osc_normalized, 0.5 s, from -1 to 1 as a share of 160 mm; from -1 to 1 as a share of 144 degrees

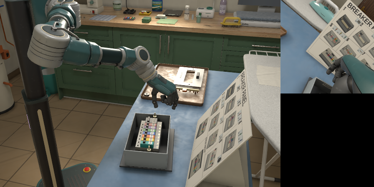R 315 -481 126, 1 2 -100, 79 -62 0, 34, tips 15 13 124, 15 80 125, 6 43 74, -10 39 65, -21 39 58. Base. Camera -200 -1265 695, 41 78 -48, 88 -47 -1

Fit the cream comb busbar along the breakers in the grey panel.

[0.644, 0.536, -0.001, -0.004, 0.005, -0.013, 0.30, 0.000, 0.000, 0.000, 0.000, 0.000, 0.000, 0.000, 0.000, 0.000, 0.000, 0.006, 0.001, -0.001, 0.000, 0.006, 0.000, 0.000, 0.000]
